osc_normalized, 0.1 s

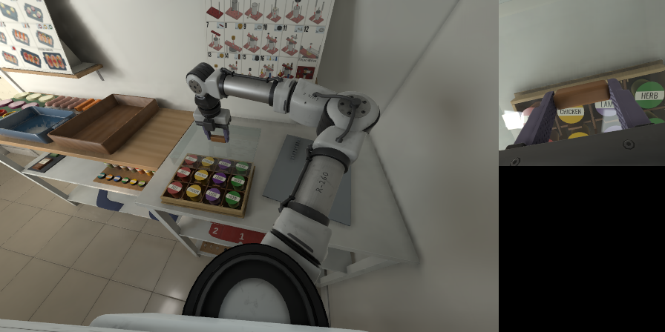R 734 153 129, 14 -2 -99, -14 -99 0, 60. Base. Camera 248 5 534, 65 4 -76, 6 -100 0

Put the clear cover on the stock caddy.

[-0.146, 0.023, -0.007, 0.000, 0.000, 0.000, 0.18, 0.000, 0.000, 0.000]
